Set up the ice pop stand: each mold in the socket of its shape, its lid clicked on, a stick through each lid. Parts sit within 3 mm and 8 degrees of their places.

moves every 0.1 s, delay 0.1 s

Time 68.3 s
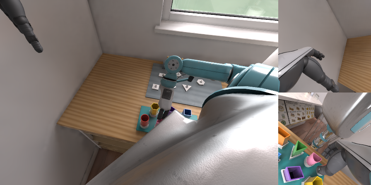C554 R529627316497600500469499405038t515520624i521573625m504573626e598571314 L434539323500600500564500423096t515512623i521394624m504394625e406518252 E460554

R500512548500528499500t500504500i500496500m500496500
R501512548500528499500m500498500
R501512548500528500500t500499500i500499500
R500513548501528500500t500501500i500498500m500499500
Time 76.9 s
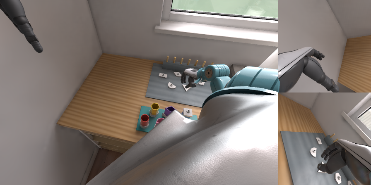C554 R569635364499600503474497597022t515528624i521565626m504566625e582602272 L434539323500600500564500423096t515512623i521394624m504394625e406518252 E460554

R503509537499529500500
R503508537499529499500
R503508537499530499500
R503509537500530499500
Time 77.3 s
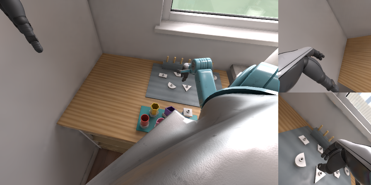C554 R570639382500600502523498597022t515528624i521565626m504566625e567607287 L434539323500600500564500423096t515512623i521394624m504394625e405518252 E460554

R502510537500529499500
R502510537499529500500
R503510536499528500500i500499500
R503512530499523499500t500504499i500496499m500499499
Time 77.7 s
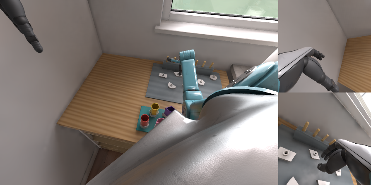C554 R572643396500600501558499582022t515528624i521565626m504566625e553603306 L434539323500600500564500423096t515512623i521394624m504394625e406518252 E460554

R502514521500517499500t500501500i500499500m500499500
R501510511500509499500t500504499i500497499
Rt501506499i500496499m500498500
Rt500499500i500501500m500499500
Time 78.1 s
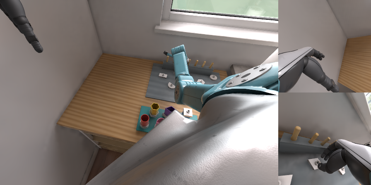C554 R573648407500600500580500560019t515530624i521563625m504565625e548595319 L434539323500600500564500423096t515512623i521394624m504394625e406518252 E460554

R499500500500500500500
R499500500
R500501500t500498501
R500508500
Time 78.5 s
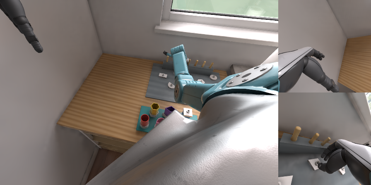C554 R573648408500600500581500559019t515530624i521564625m504564625e548594320 L434539323500600500564500423096t515512623i521394624m504394625e406518252 E460554

R500516500
R500517500
R500514500t500503500i500498500m500498500
R500509500t500506500i500496500m500496500
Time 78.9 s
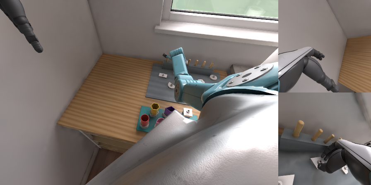C554 R573653408500600499581500559020t515529625i521564625m504564625e548594320 L434539323500600500564500423096t515512623i521394624m504394625e406518252 E460554

R500505500i500496500m500496500
Rt500505500i500496500m500495500
Rt500501499i500499500m499500500
Rt501507497i500496498m500499499
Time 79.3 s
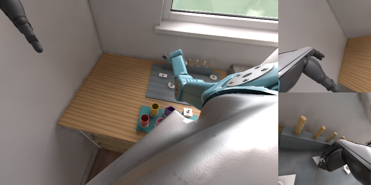C554 R573656408500600500581500559011t515534625i521561626m504559625e549593321 L434539323500600500564500423096t515512623i521394624m504394625e406518252 E460554

Rt501514495i500492497m500498498
R500500498500499500500t501513496
R498495493500492500500t500505499i500496499m500499500
R496489487500483500500t501506499i499494499
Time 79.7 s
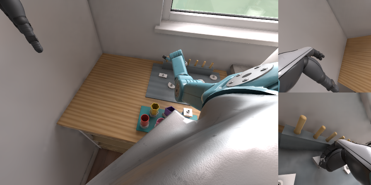C554 R573656407500600500579500561007t515537623i522560625m504559624e549594320 L434539323500600500564500423096t515512623i521394624m504394625e406518252 E460554

R494487482500476500500t501508498i499493498m500498500
R493489478500472500500t502510497i499492497m500497499
R492491476500470500500t502512495i499491496
R492491477500470500500t502514495i499490496m500496498
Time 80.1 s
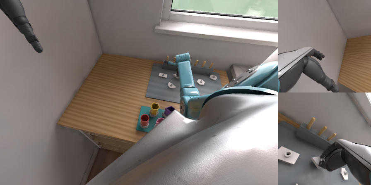C554 R570651400500600500557500582007t515537624i521559625m504559625e553603307 L434539323500600500564500423096t515512623i521394624m504394625e406518252 E460554

R492491477500470501500
R492491476500470501500t502515495i499489496m500495498
R492491476499470500500
R492492477499470500500
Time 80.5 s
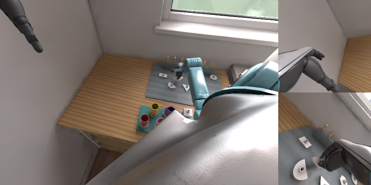C554 R567647390501600500516499599006t515537623i521559625m504558624e565606294 L434539323500600500564500423096t515512623i521394624m504394625e406518252 E460554

R492492477500470501500
R492492477500470501500
R492492477499470501500
R492492477499470501500
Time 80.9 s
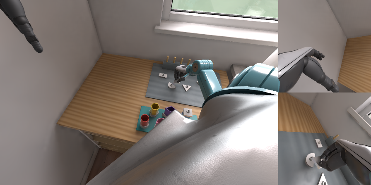C554 R562643379501600501467500594006t515537624i521559625m504558624e578603286 L434539323500600500564500423096t515512623i521394624m504394625e405518252 E460554

R493492477499470501500
R493491477499470500500
R493492477499470500500
R492492477500470501500
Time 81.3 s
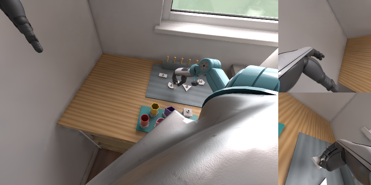C554 R559640369501600500429501571006t515537624i521559625m504558624e589597284 L434539323500600500564500423096t515512623i521394624m504394625e405518252 E460554

R492492477500470501500
R492492477499470500500
R493493477499470500500
R493493476499470500500
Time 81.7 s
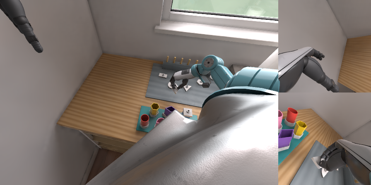C554 R555636358501600501406500533006t515537624i521559625m504558624e595592284 L434539323500600500564500423096t515512623i521394624m504394625e405518252 E460554

R492492476499470500500
R492492477499470500500
R492493477499470500500
R492493477499471500500
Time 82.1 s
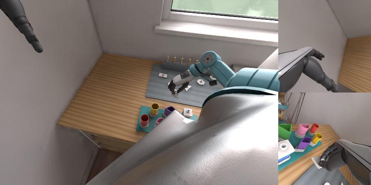C554 R552633348500600501401500489006t515537624i521559625m504558624e599587288 L434539323500600500564500423096t515512623i521394624m504394625e406518252 E460554

R492492477499471500500
R492492477500470499500t501512496i500490497m501496498
R492493477500470499500t501514495i500489496
R492493476499471500500t501511496i500491497
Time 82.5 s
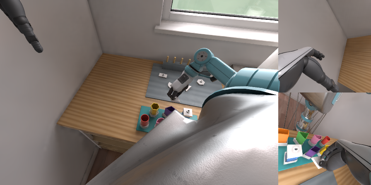C554 R548630338501600501415501447006t515537624i521559625m504558624e601583292 L434539323500600500564500423096t515512623i521394624m504394625e406518252 E460554

R492494477499471500500t501510497i499492497m500497498e503488516
R492495478499472500500t501509497e504483519
R494500481499476500500i499493498e502487516
R496504486499482500500t501510497
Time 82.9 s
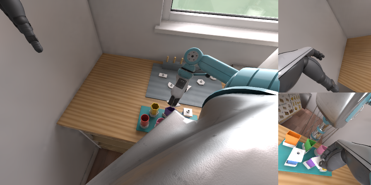C554 R545627328501600501444501417007t515537624i521559625m504558624e603577299 L434539323500600500564500423096t515512623i521394624m504394625e406518252 E460554

R498504492500491500500t501512496i500491497m501496499
Rt501509497i500493497m501497499
hold
Ri499493498
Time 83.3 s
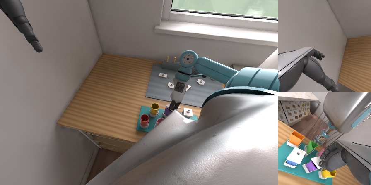C554 R544628325501600501455501411007t515536624i522559625m504558624e603576302 L434539323500600500564500423096t515512623i521394624m504394625e406518252 E460554

hold
R499500501499502500500
R498501501498504499500
R498502501498504499500
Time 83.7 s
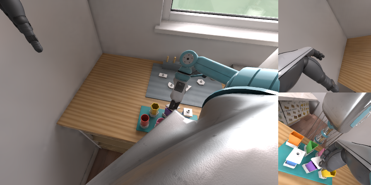C554 R544628326501600500453500412007t515536624i521559625m505558624e602576302 L434539323500600500564500423096t515512623i521394624m504394625e406518252 E460554

R499503502499504499500
R499509501
R500515500
R500515500
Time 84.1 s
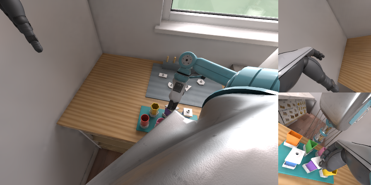C554 R543631326502600498449499414007t515536624i521559625m505558624e602577302 L434539323500600500564500423096t515512623i521394624m504394625e406518252 E460554

R500513500
R500510500
R500508500
R500508500t502512496i499492497m500496498
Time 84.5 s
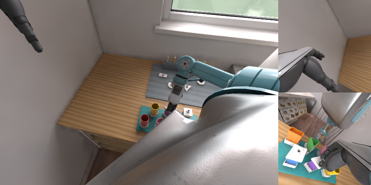C554 R543636326502600498449500414007t515536624i521559625m505558624e601579302 L434539323500600500564500423096t515512623i521394624m504394625e406518252 E460554

Rt502515495i499491497m500497499
Rt502517494i499490496
hold
Rt501512496i500492497
R500503500t500504499i500497500m500499500
R500500500t500499500i500501500m500501500
Rt500498500m500502500
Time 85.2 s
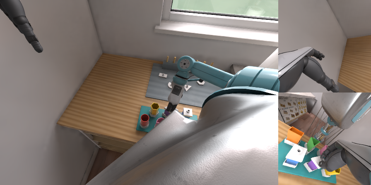C554 R543636326502600499449500414007t515536624i522559625m504558624e601579302 L434539323500600500564500423096t515512623i521394624m504394625e406518252 E460554

R500500500t500498500i500502500m500502500
Rt500497500i500503500m500503500
Rt500497500i500503500m500503500
Rm500502500
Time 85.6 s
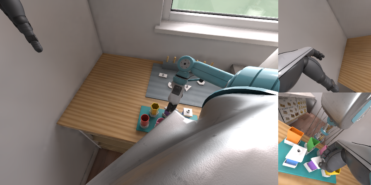C554 R543635326502600498449500414012t515534624i521561625m504560624e601579301 L434539323500600500564500423096t515512623i521394624m504394625e406518252 E460554

R501498501500501500500t500497500i500502500m500502500
R505488506500506500500t500497500i500502500m500503500
R511479514500513500500t500497500
R520485526500521500500m500502501
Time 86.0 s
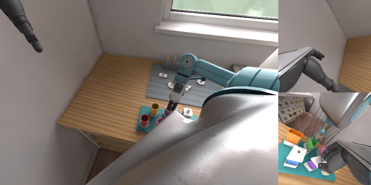C554 R545632328502600498444500417019t515530624i521564625m504564624e602578301 L434539323500600500564500423096t515512623i521394624m504394625e406518252 E460554

R527499536500526500500m500501501
R530509540501529500500m500501501
R531513541501530499500i500501500
R531515541501530499500
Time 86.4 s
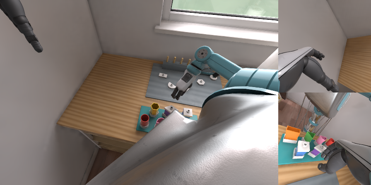C554 R556632343501600498416500445021t515529624i521565625m504565625e604577298 L434539323500600500564500423096t515512623i521394624m504394625e406518252 E460554

R530515542501529499500
R530516542502529500500
R531516542502530500500
R531516541502530499500
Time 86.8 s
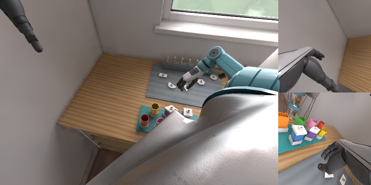C554 R569638360500600498401499486022t515529624i521566625m504566625e601579299 L434539323500600500564500423096t515512623i521394624m504394625e406518252 E460554

R529517539502528499500t500498501i500501501m500501500
R523519532502523499500
R516519523501517499500i500501500
R508513512501509499500t501500500
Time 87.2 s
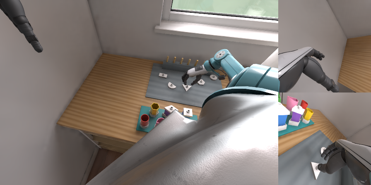C554 R581646375499600499403500523025t514527625i521567626m504566625e597581305 L434539323500600500564500423096t515512623i521394624m504394625e406518252 E460554

R503505505
hold
hold
R500508500
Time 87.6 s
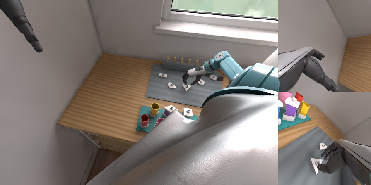C554 R582648377500600500404500528024t515527624i521567625m504566625e595581307 L434539323500600500564500423096t515512623i521394624m504394625e406518252 E460554

R499516500t500503500i500498500m500497500
R499519500t500505500i500492500m500495500
R500516500i500490500m500495500
R500509500t500505500i500495500m500495500
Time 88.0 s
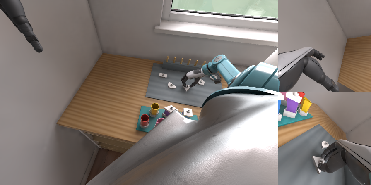C554 R582653377500600500404500528020t515529624i522565625m504564626e592583308 L434539323500600500564500423096t515512623i521394624m504394625e406518252 E460554

R500503500t500504500i500496500m500495500
Rt500504500
Rt500504499i499497499m500499499
R500499499t501510496i499493497m500497498
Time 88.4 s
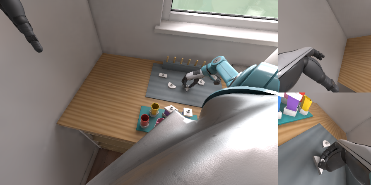C554 R582655377500600500404500528010t515533625i522558626m504559626e591583310 L434539323500600500564500423096t515512623i521394624m504394625e406518252 E460554

R499486496500498500500t501516494i499489496m500495497
R496471492500494500500t501514495i499491497
R492463481500489500500t501510497i499493498m500496499
R487463470500486501500t501511496i499493497m500495498
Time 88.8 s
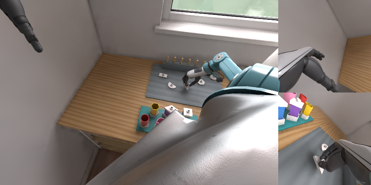C554 R581647374501600500402500522006t516536623i521556625m504558625e595582306 L434539323500600500564500423096t515512623i521394624m504394625e406518252 E460554

R484469462499484501500t501513496i500492497
R482474457499482500500t501515495i500490496m501494497
R481478455499480500500
R480481454499480501500m501493497e512494476
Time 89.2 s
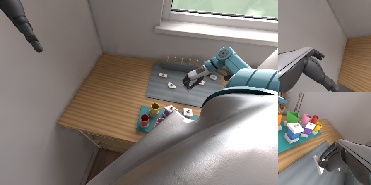C554 R574634358501600501400501497005t516537623i522555624m504558625e603579294 L434539323500600500564500423096t515512623i521394624m504394625e406518252 E460554

R479484453499479501500t500515495
R480486452499479501500
R480487452499479501500
R479488452499479501500
